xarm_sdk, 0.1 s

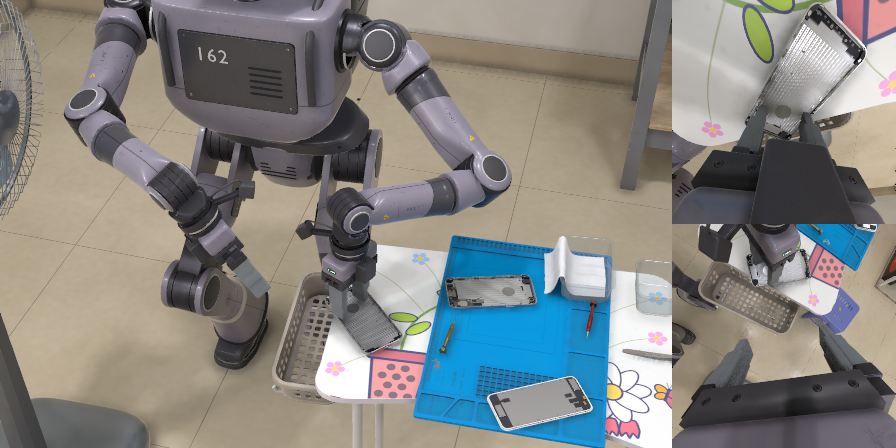R 494 136 146, -11 49 -86, 73 63 26, 94. L 388 276 18, 0 -1 -100, 92 -40 1, 48. Camera 1627 639 1293, -73 -23 -65, -28 96 -2
right.set_servo_cartesian([494.3, 136.2, 146.5, 163.0, -25.3, 138.0])
right.set_gripper_position(850)
left.set_servo_cartesian([387.5, 275.7, 18.0, 179.5, 0.6, 66.7])
left.set_gripper_position(433)

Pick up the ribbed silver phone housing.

right.set_servo_cartesian([494.1, 136.2, 146.1, 163.0, -25.3, 138.0])
left.set_servo_cartesian([389.0, 268.7, 16.0, 180.0, 0.5, 73.7])
